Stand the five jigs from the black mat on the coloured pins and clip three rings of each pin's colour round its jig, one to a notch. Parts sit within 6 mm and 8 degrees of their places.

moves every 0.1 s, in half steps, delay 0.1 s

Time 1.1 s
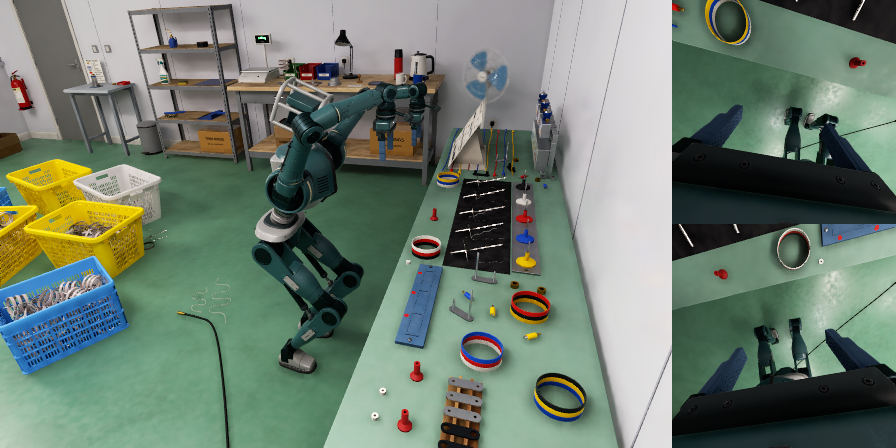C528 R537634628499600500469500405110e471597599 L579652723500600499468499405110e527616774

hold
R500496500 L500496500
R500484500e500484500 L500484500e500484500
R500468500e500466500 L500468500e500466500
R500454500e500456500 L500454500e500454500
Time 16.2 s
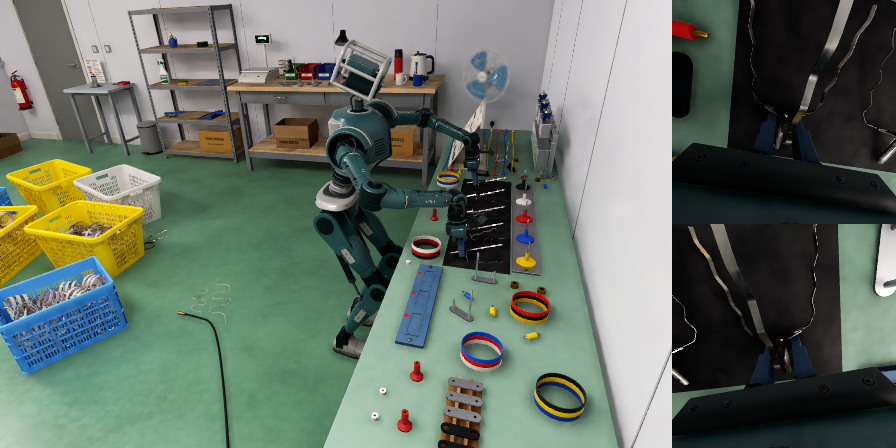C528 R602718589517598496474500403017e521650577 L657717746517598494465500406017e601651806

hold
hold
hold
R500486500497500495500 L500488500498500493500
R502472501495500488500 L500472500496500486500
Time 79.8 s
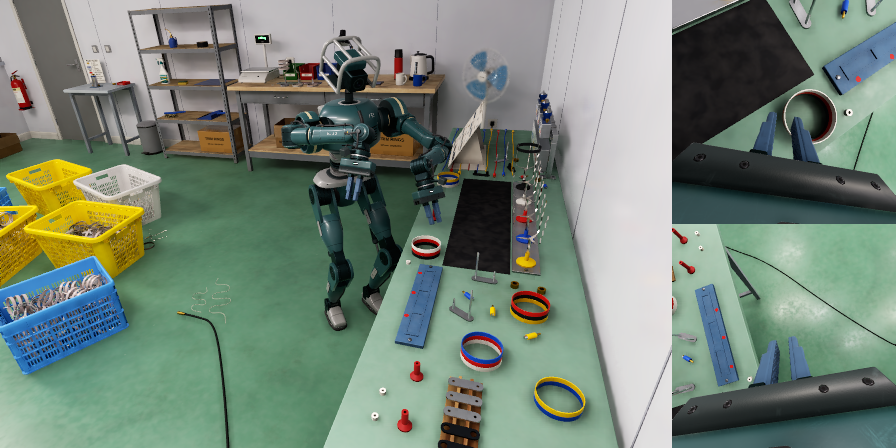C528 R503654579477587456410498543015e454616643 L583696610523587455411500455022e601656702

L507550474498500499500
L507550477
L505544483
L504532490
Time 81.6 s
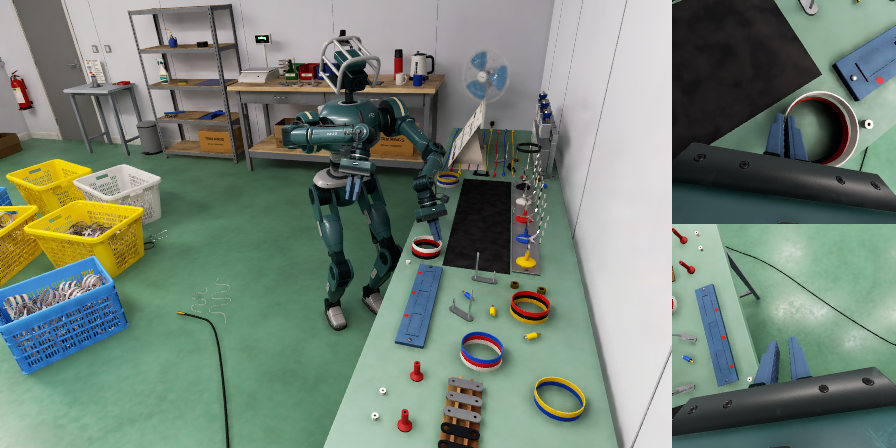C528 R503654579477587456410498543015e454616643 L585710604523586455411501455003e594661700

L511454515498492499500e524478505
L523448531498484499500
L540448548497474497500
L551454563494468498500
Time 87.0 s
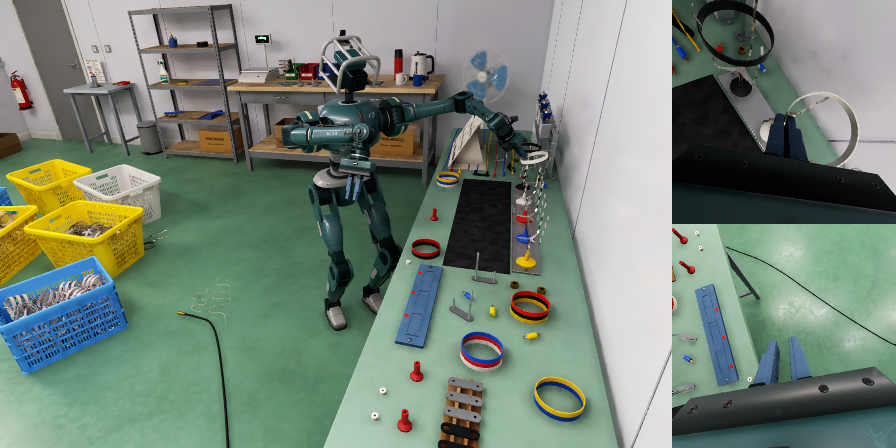C528 R503654579477587456410498543015e454616643 L691666695566574515542481412003e638623759

L517500496508500521500
L507500498512500529500
L502500501515502532500
L496500505513504527500
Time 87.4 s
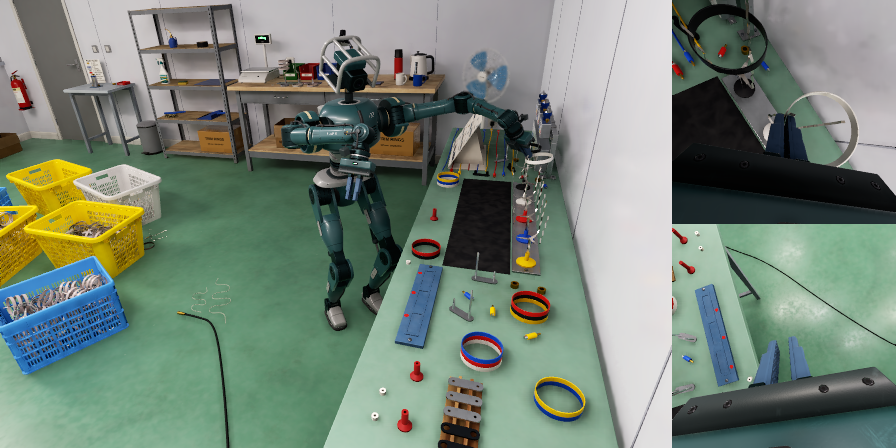C528 R503654579477587456410498543015e454616643 L694666695555581520544492411003e637622753

L490500515508508518500e499494502
L486500522505512507500e505492528
L485500527502514501500
L483502525500514500500
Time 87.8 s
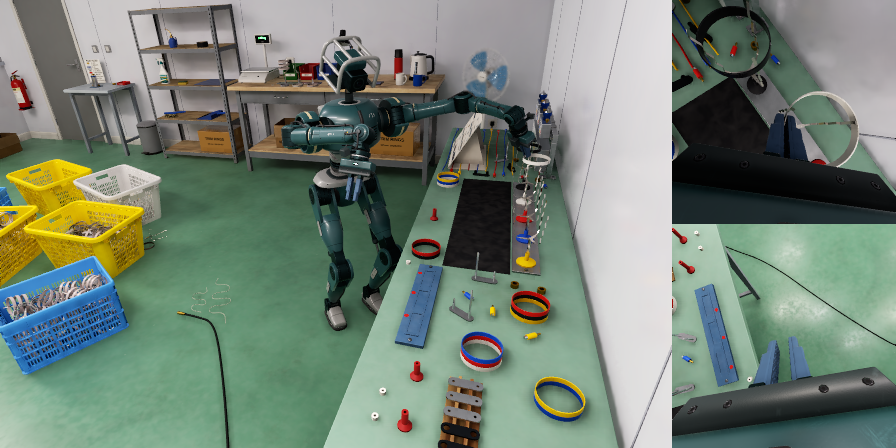C528 R503654579477587456410498543015e454616643 L693666697544587523539504408003e636621752

L487506521500512500500
L492510515500512500500
L499510507499508502500
L502508501499504502500
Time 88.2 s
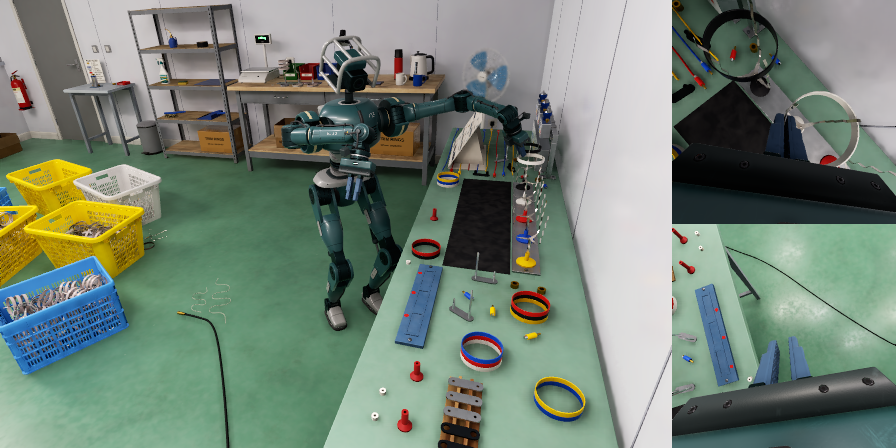C528 R503654579477587456410498543015e454616643 L690667701547587519530504405003e638622761

hold
L500502500
hold
hold
L500500500500500500512
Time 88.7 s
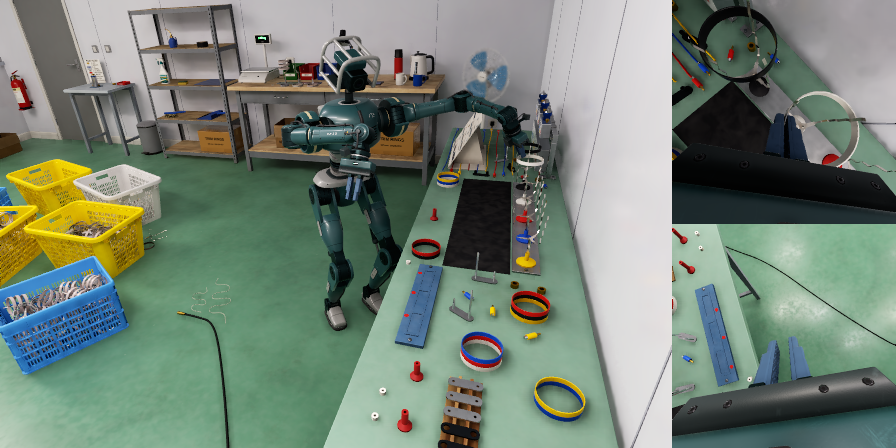C528 R503654579477587456410498543015e454616643 L690668702546587517529504404003e638622762

hold
hold
hold
L500492500
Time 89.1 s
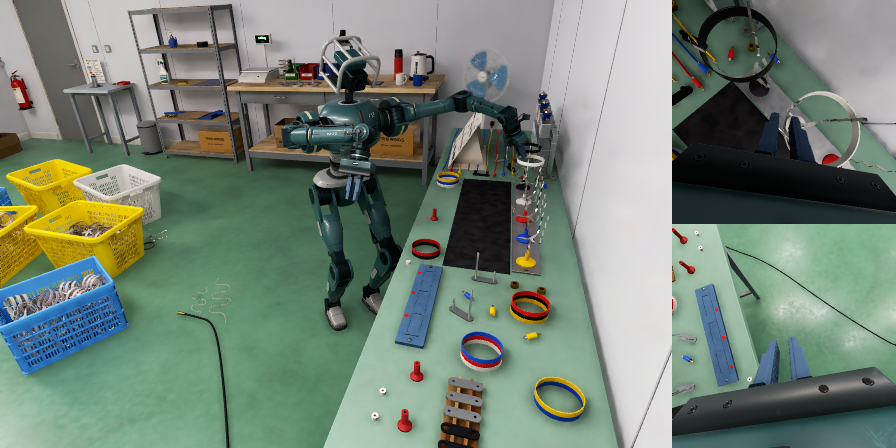C528 R503654579477587456410498543015e454616643 L690668702546587517529504404015e638622762

L500478500
L500456500
L500436500
L501432498
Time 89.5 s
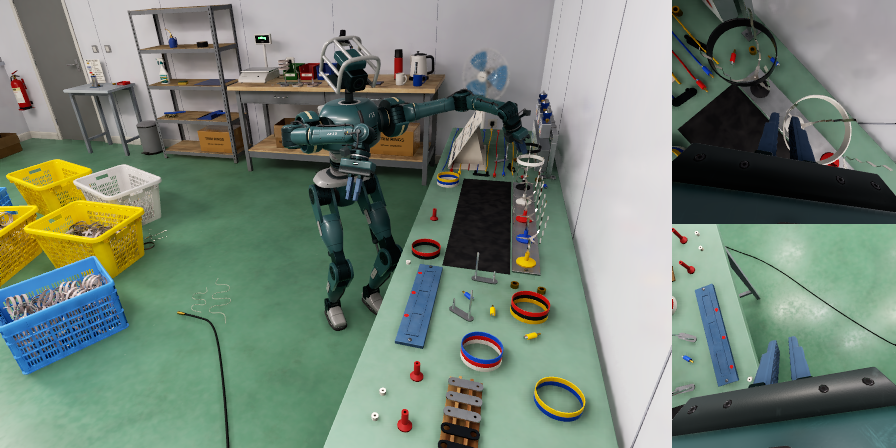C528 R503654579477587456410498543015e454616643 L690662702546587517528504404015e637621762

L501446498
L500468500
L500486500
hold
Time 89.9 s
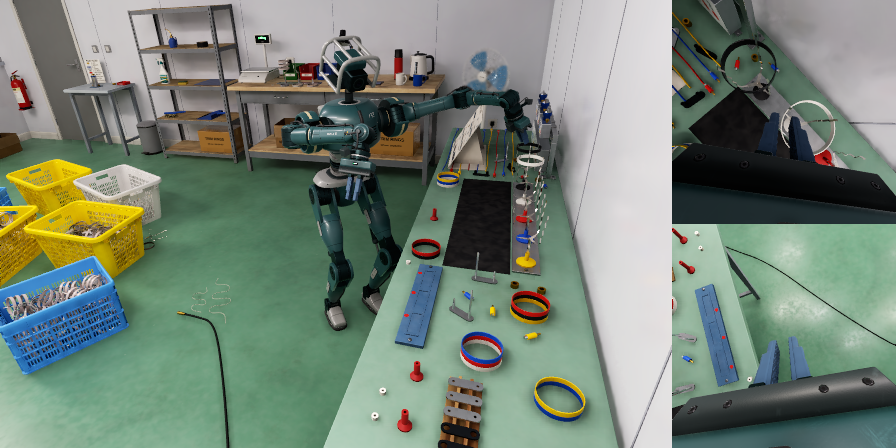C528 R503654579477587456410498543015e454616643 L690652702546587517529504404015e637618760

hold
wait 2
B502498501
B505495501
B508493501
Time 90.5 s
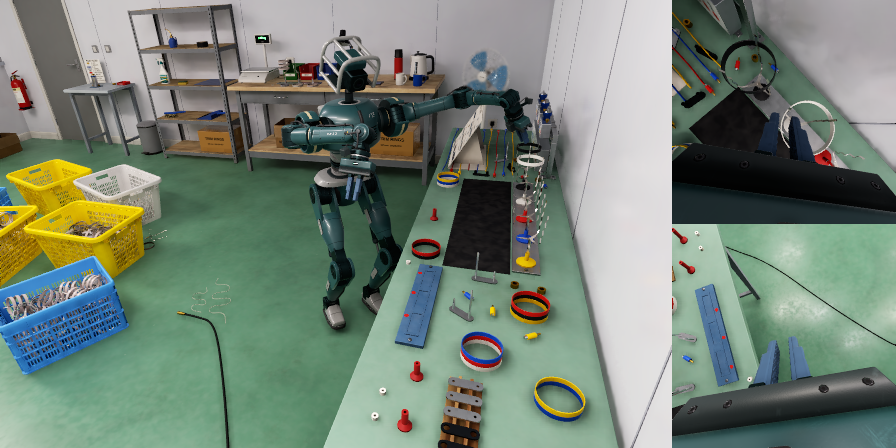C528 R503654579477587456410498543015e454616643 L690652702546587517529504404015e637618760

B511491501
B514488502
B516485502
B519483503
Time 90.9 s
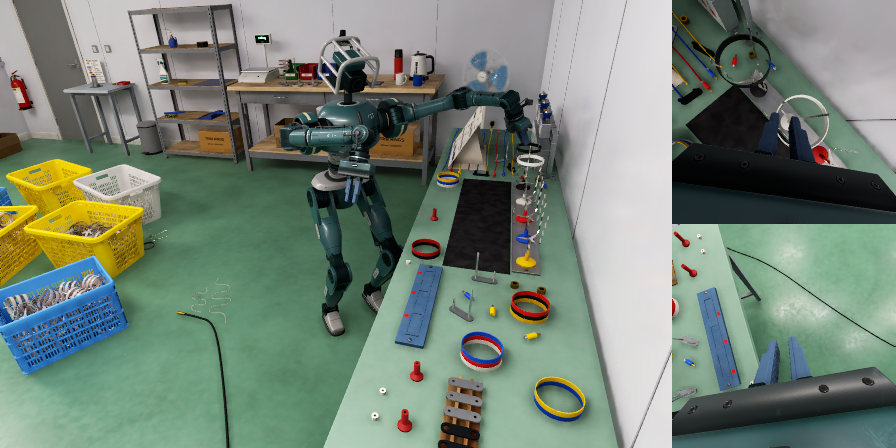C528 R503654573477587456410498543015e452616637 L689652697546587517529504404015e635618755

B521481503
B524479504
B526477504
B528475504
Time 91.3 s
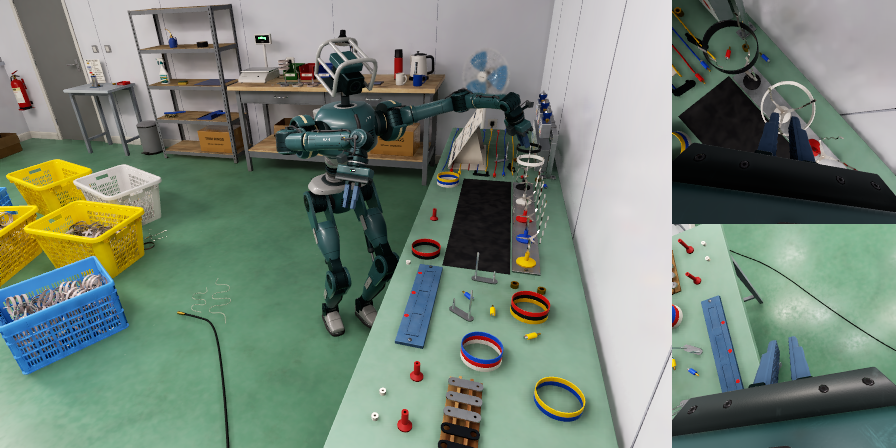C528 R501654562478587456409498542015e450616626 L686652687546587518530504405015e631618745

L500500500 B531472504
B533471504
B535469505
B536468505
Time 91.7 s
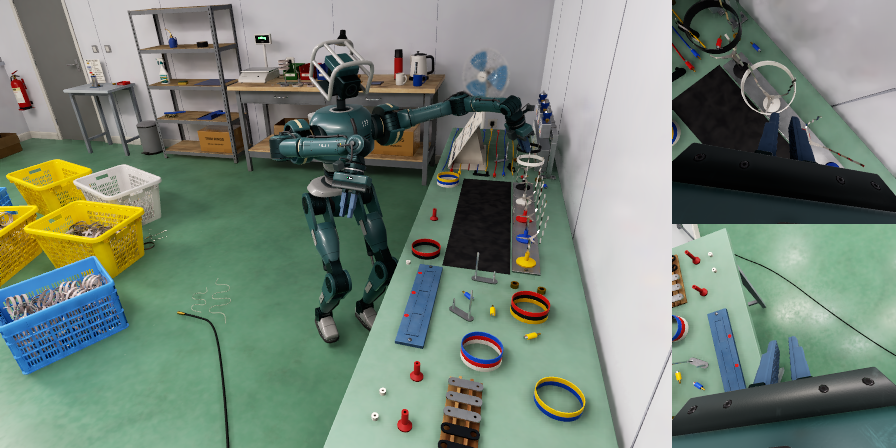C528 R498654546478587455409498541015e447616609 L682652673546587518531504405015e627618730

B538466506
B540465506
B541463506
B542462506
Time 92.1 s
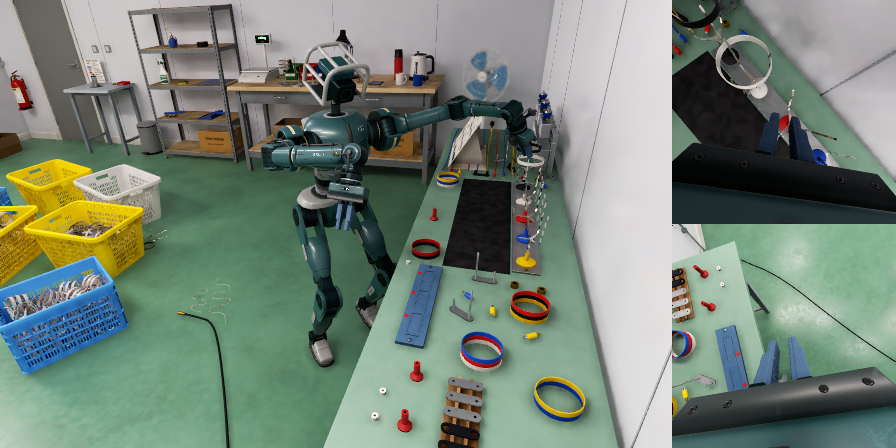C528 R495654526479587455408498539015e443616588 L677652656546587519533504406015e621618712

B544461506
B544461506
B545459506
B546459507
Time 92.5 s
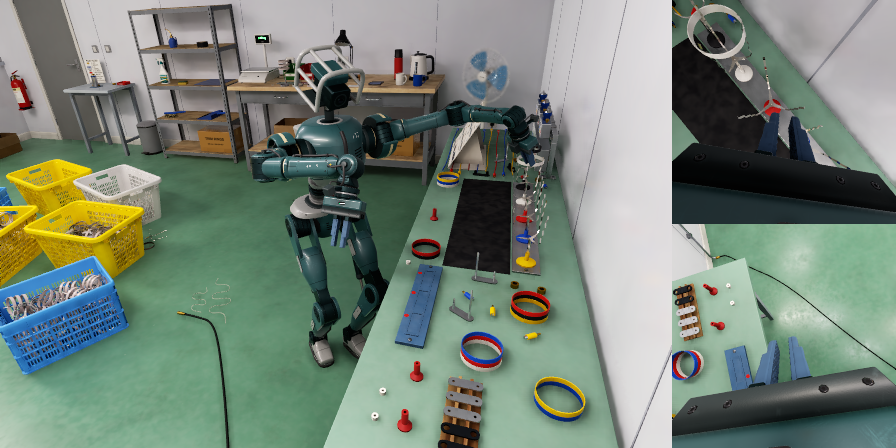C528 R492654503480587455407498538015e439616564 L671652636545587520534504406015e614618691

B547458507
B547459507
B547458507
B547458507
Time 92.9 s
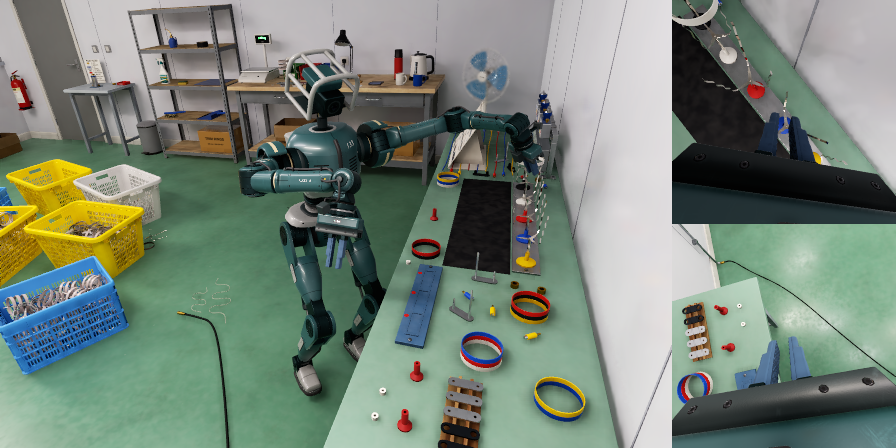C528 R489654477481587454407498536015e435616538 L666652614545587521536504407015e608618669

B547458506
B546459506
B546459507
B545460507
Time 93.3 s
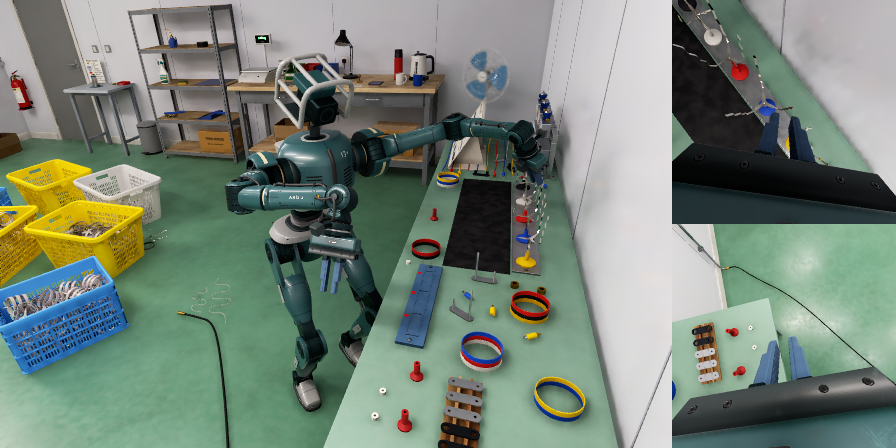C528 R487654452481587454406498534015e431616511 L661652592544587522538504407015e602618645

B544461506
B544461506
B543462506
B541464506
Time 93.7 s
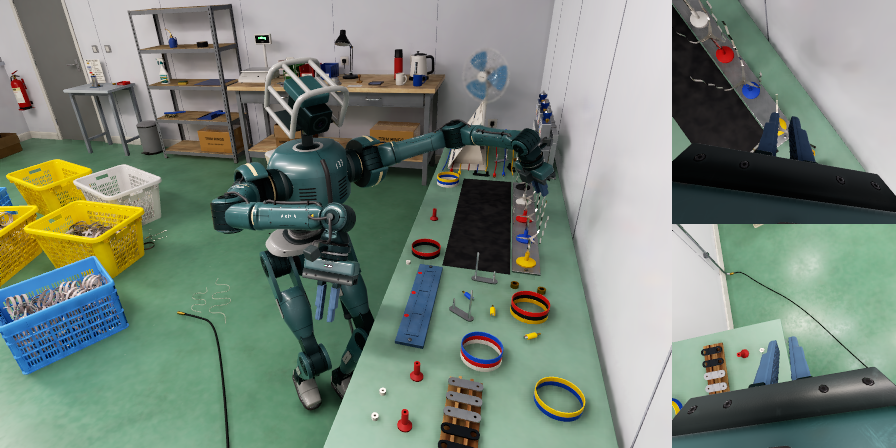C528 R485654428482587454405498532015e429616486 L657652572544587522540504408015e597618623

B539465506
B538466506
B536467505
B534470504
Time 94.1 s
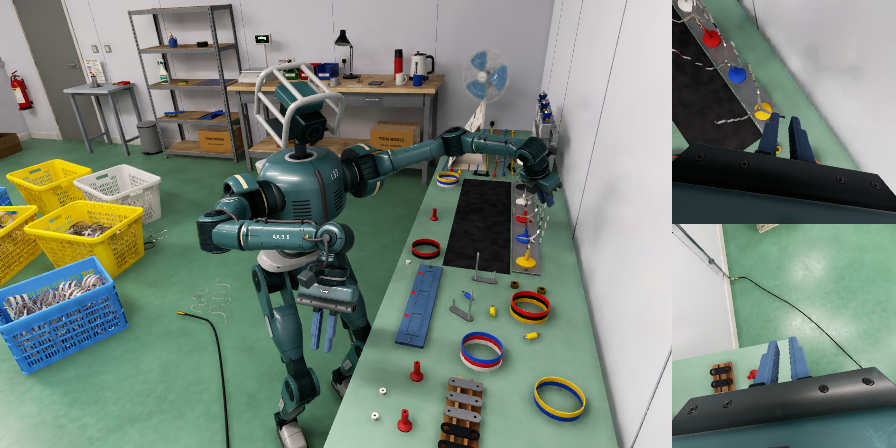C528 R485654406483587453405498531015e427616463 L653652553544587523541504409015e592618604

B532471504
B530473505
B528475505
B526477504
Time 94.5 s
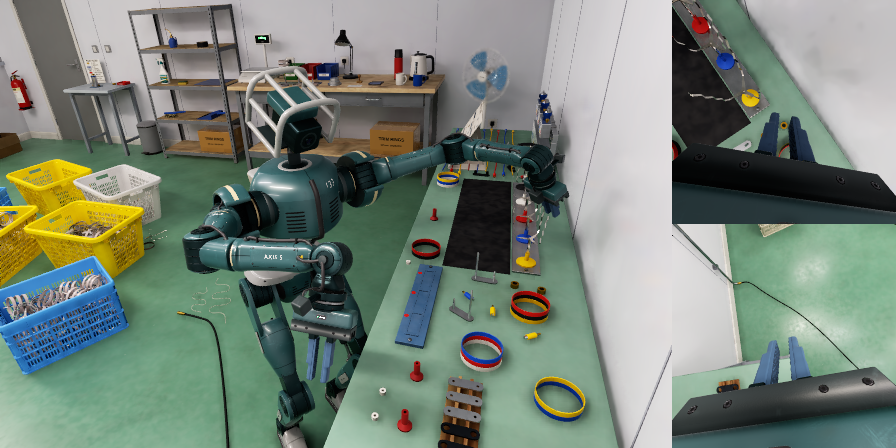C528 R484654388484587453404498529015e425616445 L650652537543587524542504409015e589618587

B524479503
B521481503
B519484502
B516486502
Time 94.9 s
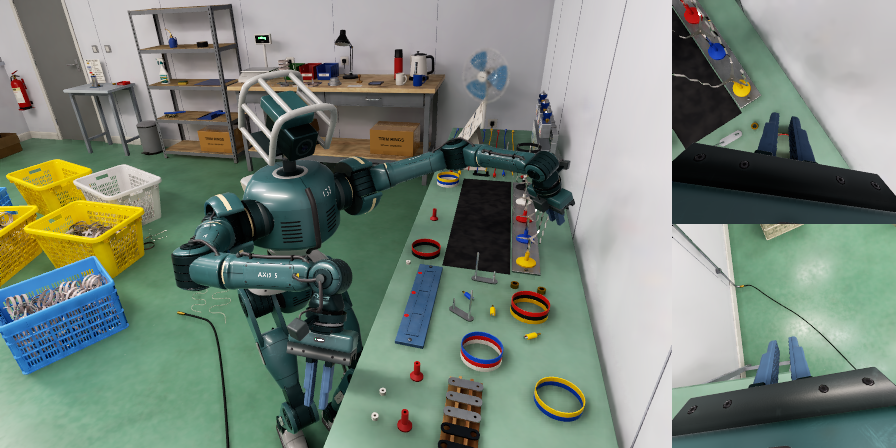C528 R483654375484587453404498528015e424616431 L649652526543587524543504410015e587618575

B513488502
B510491502
B507493501
B505496500
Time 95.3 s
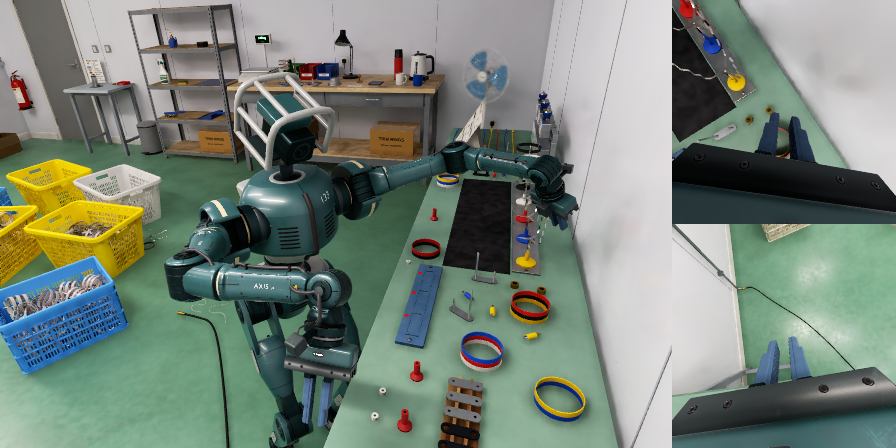C528 R483654368485587453404498528015e424616423 L648652519543587525544504410015e585618568

hold
hold
hold
hold
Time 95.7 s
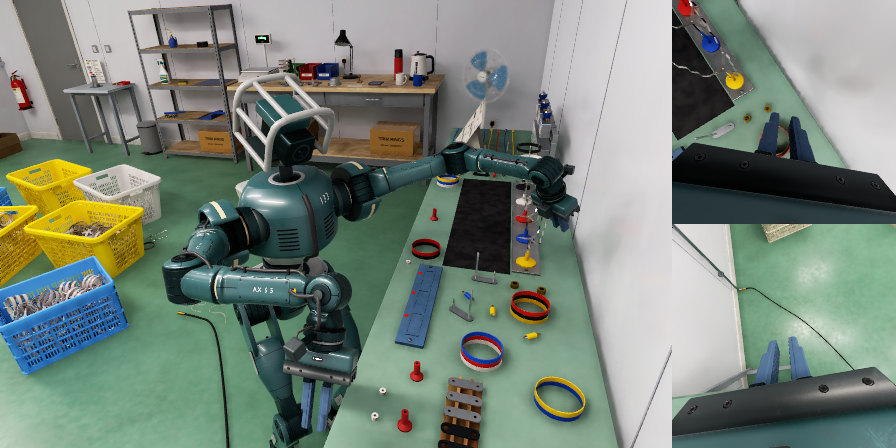C528 R483654366484587453404498528015e424616422 L648652518543587525544504410015e585618567

hold
L493510483500506500507
L486522464500514500500
L478538438500526500500
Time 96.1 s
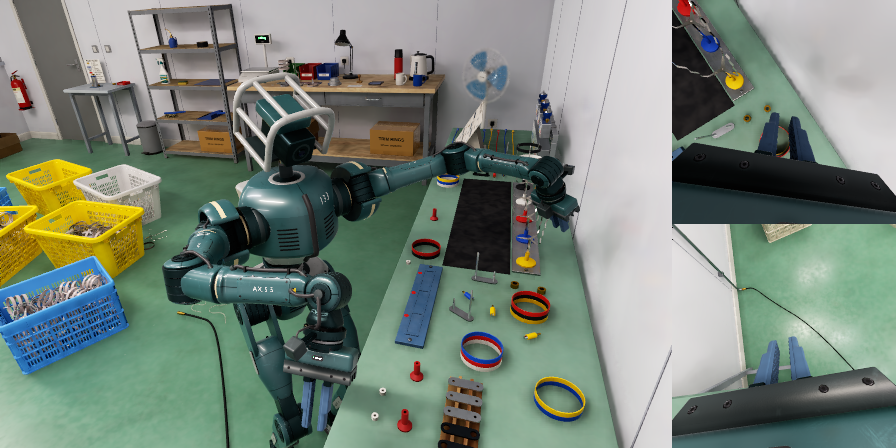C528 R483654366484587453404498528015e424616422 L647653517543587524543504410016e585618567

L472550420497532500500
L466556412497536500500
L466556409499538502500
L466556409499538502500e502506462
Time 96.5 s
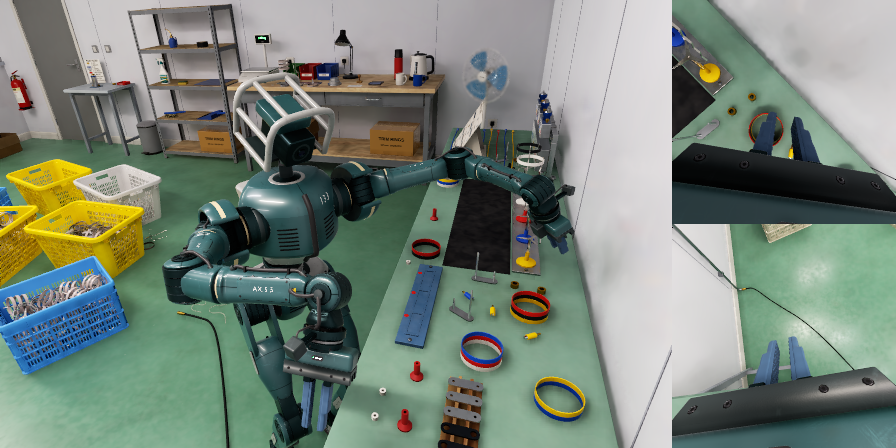C528 R483654366484587453404498528015e424616422 L642662502547587514523503403022e586621563

L466556409497536500500
L464554410497536500500
L463556409497538500500
L464554410497536500500
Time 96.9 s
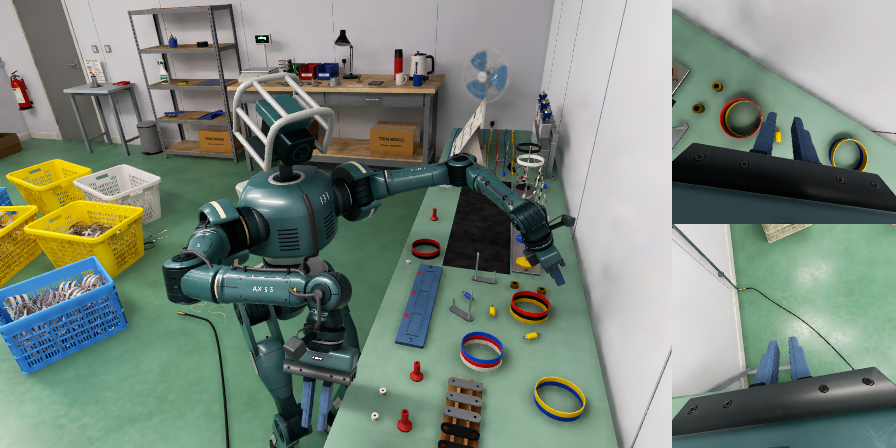C528 R483654366484587453404498528015e424616422 L635674483549587500496502400022e586623554

L464556410497536500500
L464556410499536502500e492520445
L463554412499536502500e489518445
L463554412497536500500e488524444
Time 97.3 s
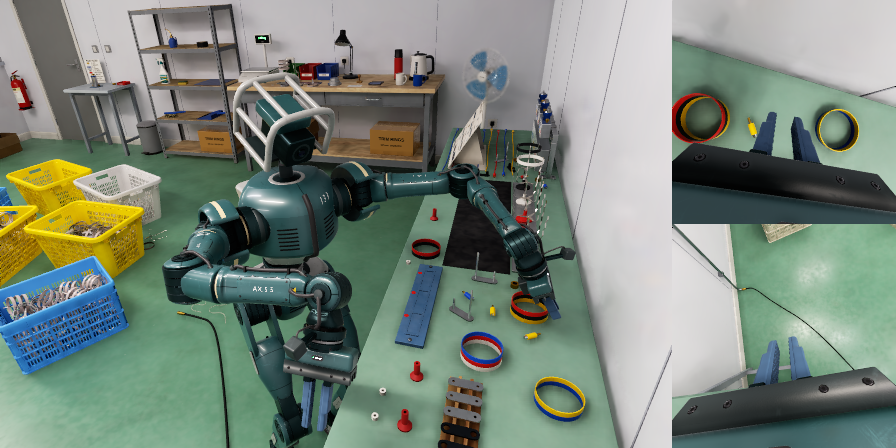C528 R483654366484587453404498528015e424616422 L627685464547587486470501405022e585627543

L465552413498536499500e484526446
L473542431498530499500
L480528453498520499500
L489514477497510500500
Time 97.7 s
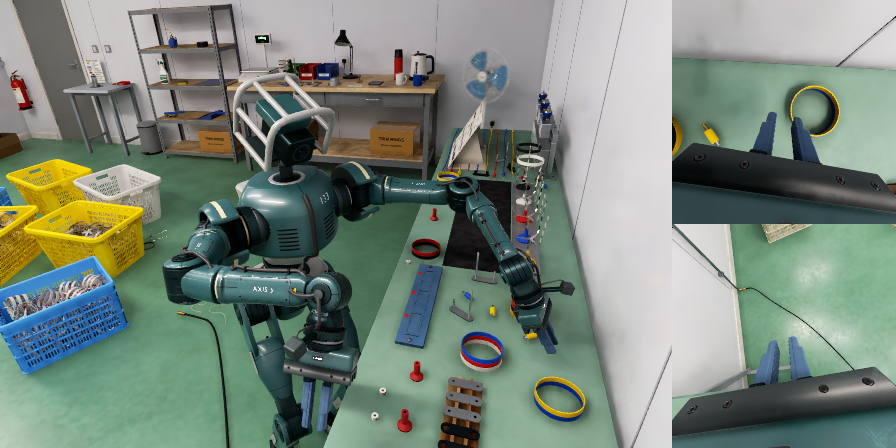C528 R483654366484587453404498528015e424617422 L620696446543587475448501415022e582632532

L495504490
L501500498
hold
hold
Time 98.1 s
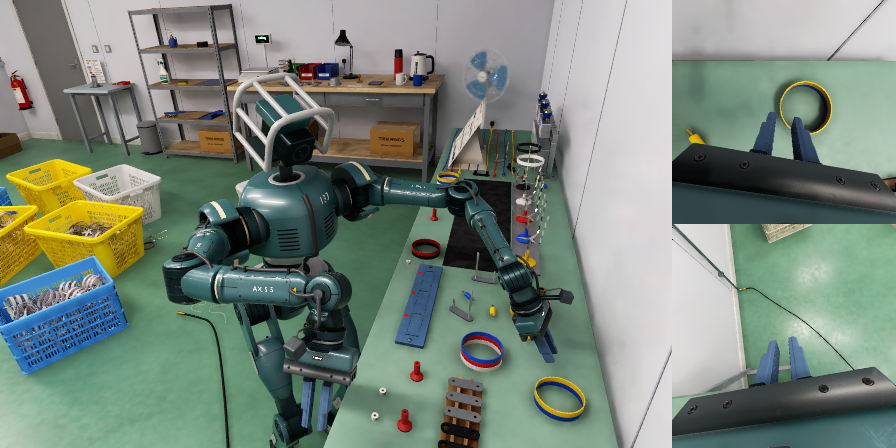C528 R483654366484587453404498528015e424616422 L619697443542586472444500417022e582634530

hold
L505510497
L514520493
L523532489
L530540487501500498500
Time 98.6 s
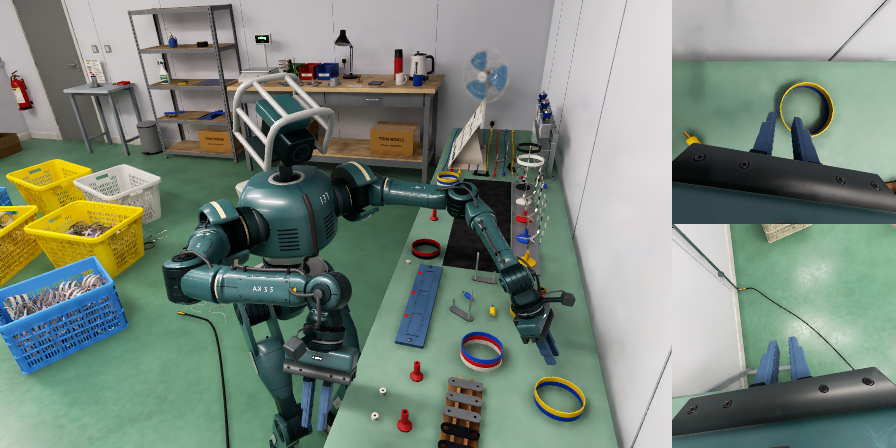C528 R483654366484587453404498528015e424616422 L620699443542587472444500417022e581635529

L529544488
L523542489
L519536490
L515532492
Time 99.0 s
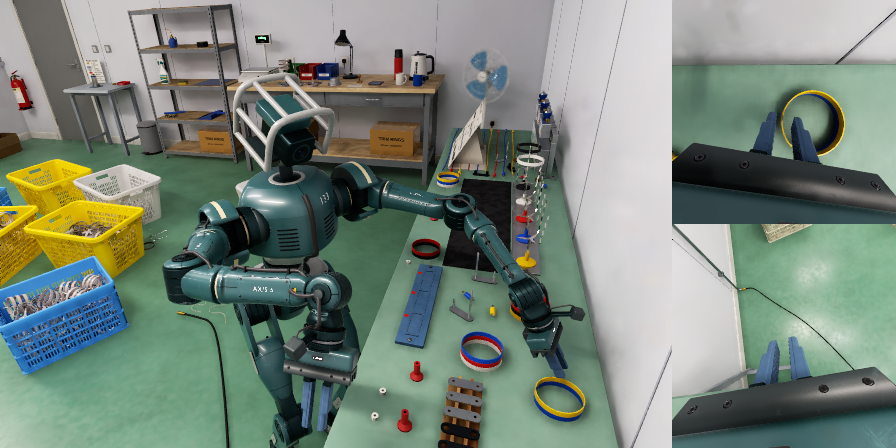C528 R483654366484587453404498528015e424616422 L626708440542587473444501417022e578641523

L510524495
L504516498
L503506500
hold
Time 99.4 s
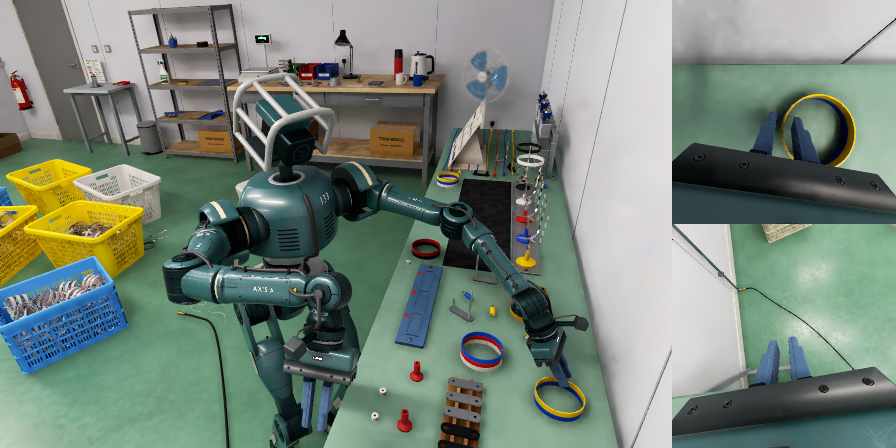C528 R483654366484587453404498528015e424616422 L628713439542586473444501417022e576646520

hold
L498500499500500500478
hold
L500500500
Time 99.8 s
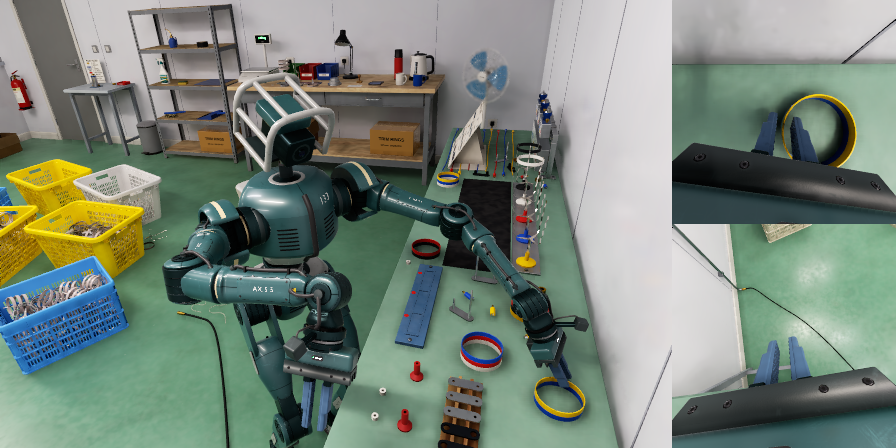C528 R483654366484587453404498528015e424616422 L628713439542586472444501417016e576646520

hold
hold
hold
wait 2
L500488500
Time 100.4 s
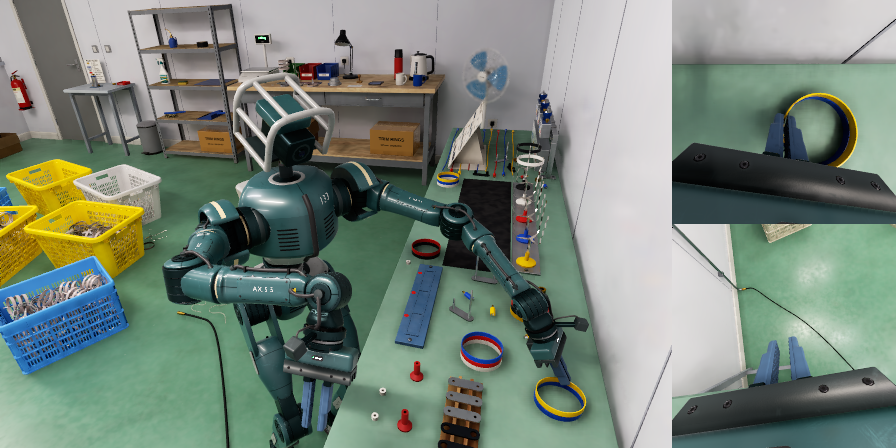C528 R483654366484587453404498528015e424616422 L628713439542586473444501417004e576646520

L500472503
L497452516498496499500e520462528
L491440532496492499500e531448546
L485434553494486498500
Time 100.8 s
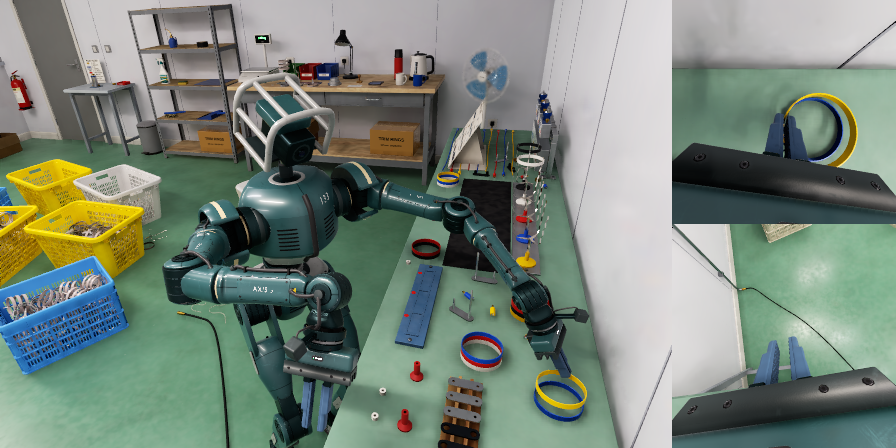C528 R483654366484587453404498528015e424616422 L628706441543586473446500416004e578642522

L481436571493482496500
L478434582493478496500
L477434587490476496500
L477434587490476496500
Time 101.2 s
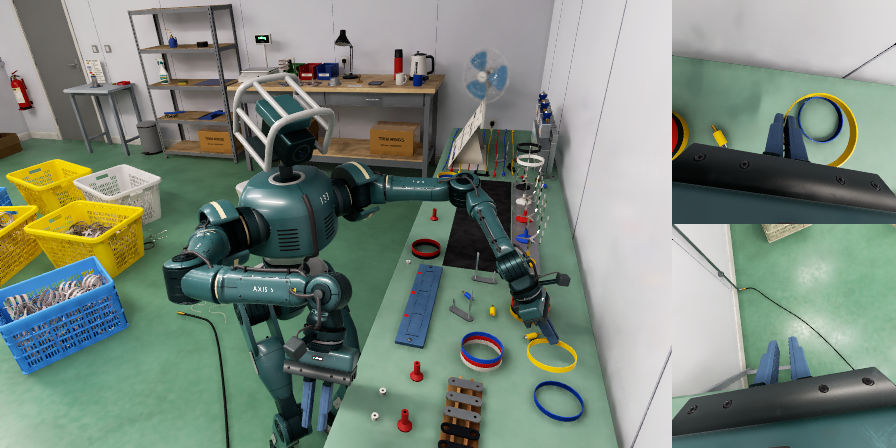C528 R483654366484587453404498528015e424617422 L624693455549583474457497410004e585631539

L477436587491476495500
L476434588491476495500e503474585
L476434588491476495500
L477434589490476496500
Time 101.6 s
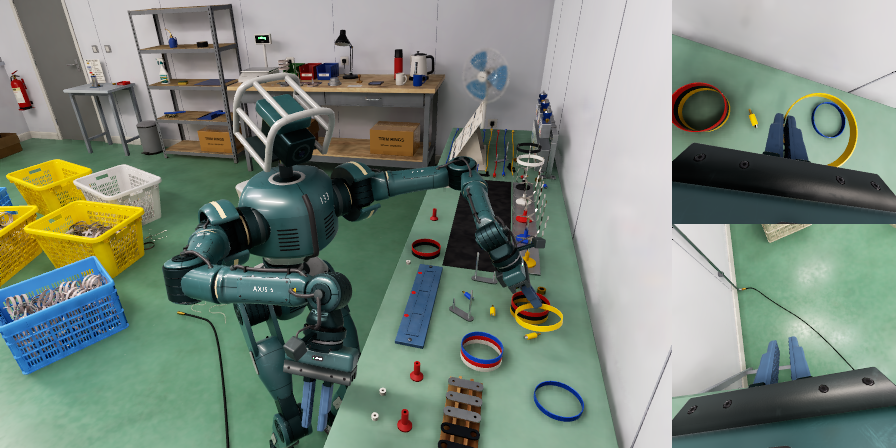C528 R483654366484587453404498528015e424616422 L619679474556579476473490404004e587626558

L477434589490476496500
L477434589493476496500
L477434587493476496500
L477434587491476495500
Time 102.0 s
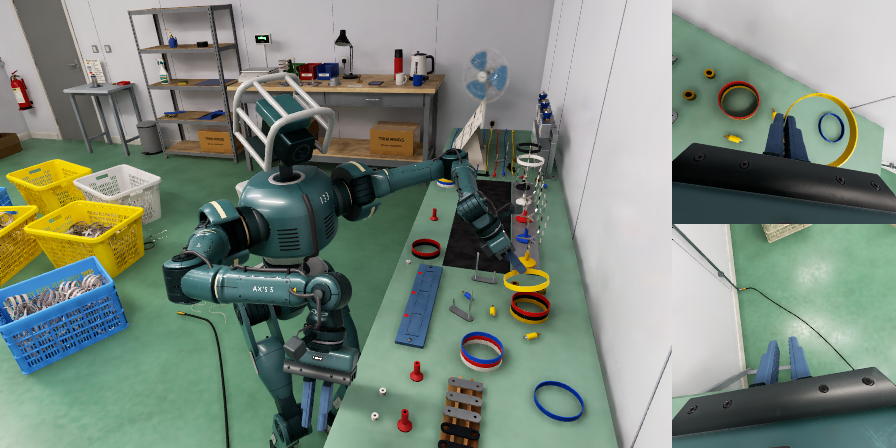C528 R483654366484587453404498528015e424616422 L614667490561576480487485402004e585626576

L479436585491476495500
L483448571493480496500
L488464550497486497500
L495482527498492499500
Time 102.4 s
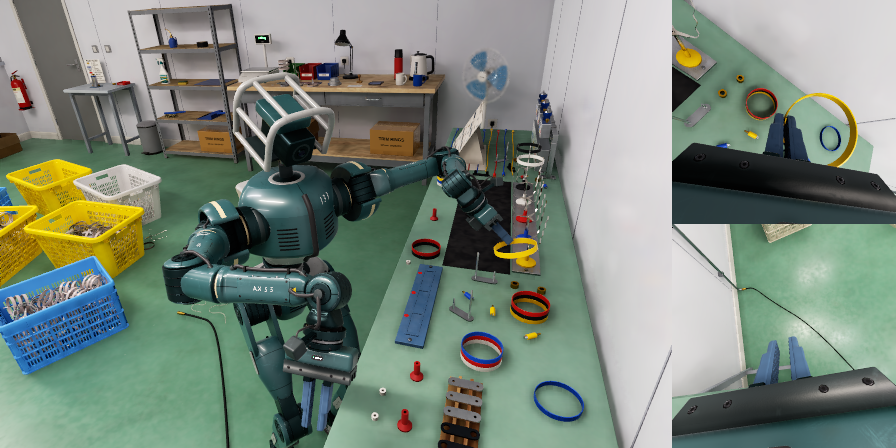C528 R483654366484587453404498528015e424616422 L609654508567573485503478403004e582628588

hold
hold
hold
B499501504
B498503516
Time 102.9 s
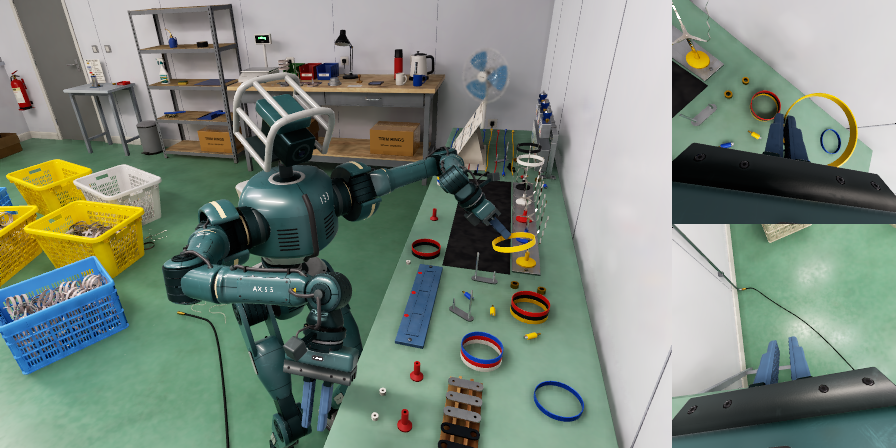C528 R483654366484587453404498528015e424616422 L609653510567573486505477403004e581629590

B496506533
L502500501 B493509550
B491511562
B490512568
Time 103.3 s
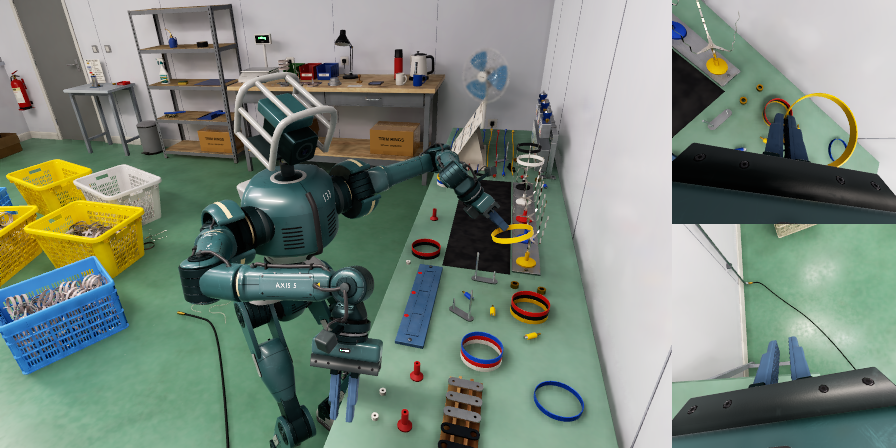C528 R499654371489587452402498520015e435616422 L611653525568573492513478403004e578629603

B490512571
B491511568
B492510560
B493508547
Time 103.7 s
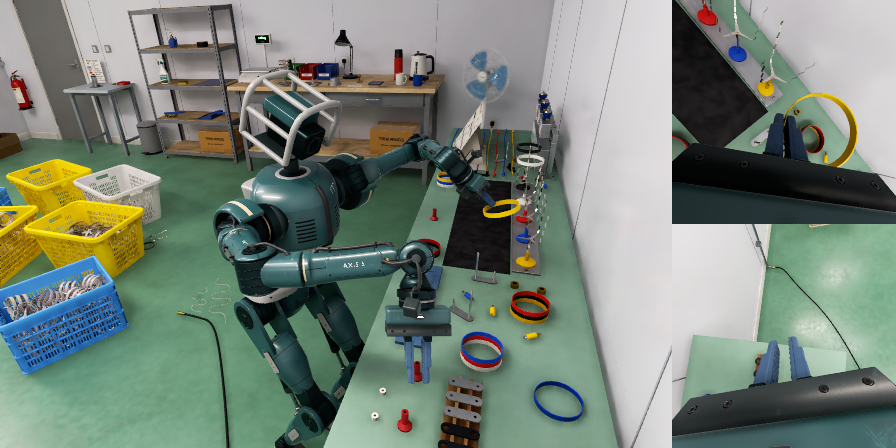C528 R533654390498587450400498500015e460616426 L613653563568573506532477408004e564629632

B496505530
B498502513
hold
hold
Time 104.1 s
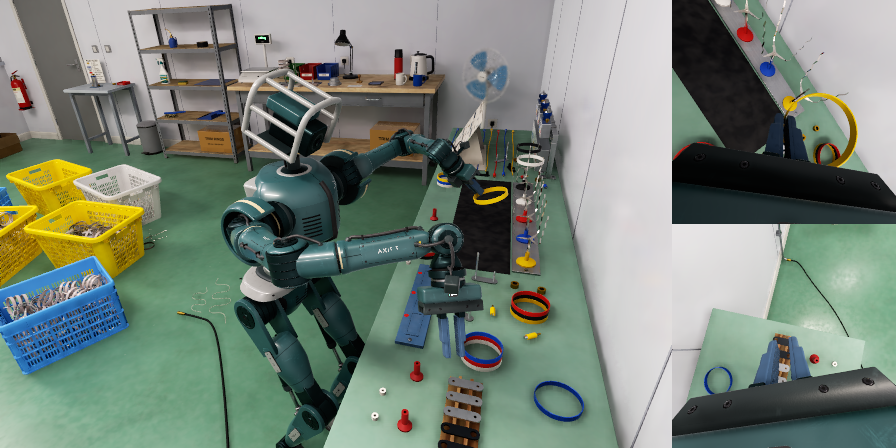C528 R548654401503587450401498490015e472616430 L610653582568573512541477412004e555629645

hold
hold
R500500500 L521500503
L544502504502502501500
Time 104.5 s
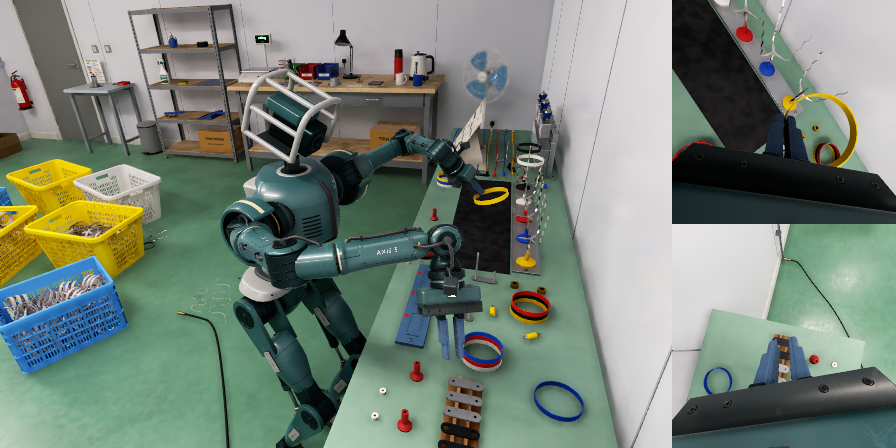C528 R547654401503587450400498490015e471616430 L610653581568573512540477411004e555629645

L571506504
L585510506503502500500
L574520507503502500500
L550534504
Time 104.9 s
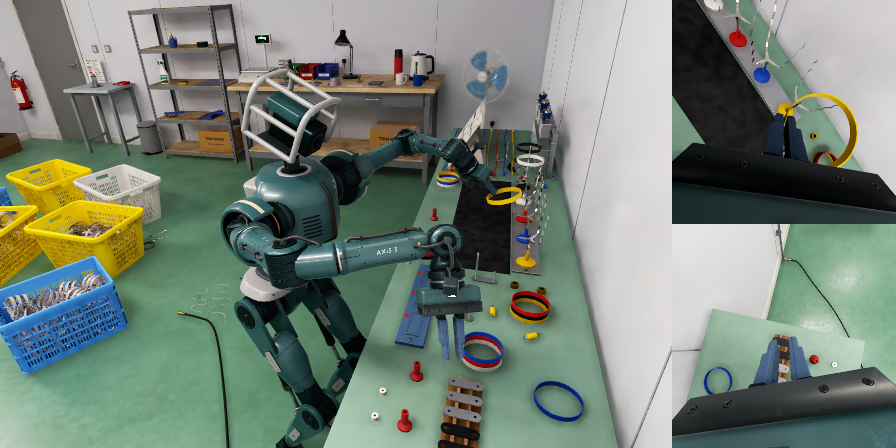C528 R547654401503587450401498490015e471616430 L623654582567573513540479411004e558628642

L524548497
L508554491
L502544480
L504526471
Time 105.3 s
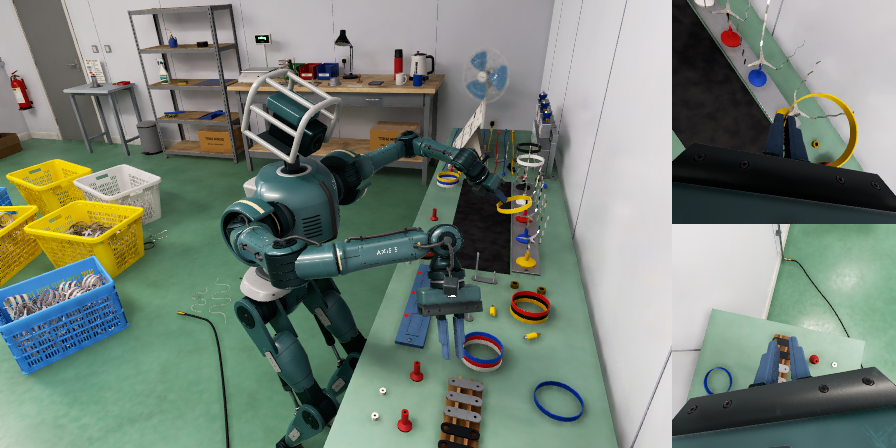C528 R547654401503587450401498490015e471616430 L630663582567573513539480410004e559629641

L517510472
L533502478e519486472
L546498484e519482469
L550496488e518486470
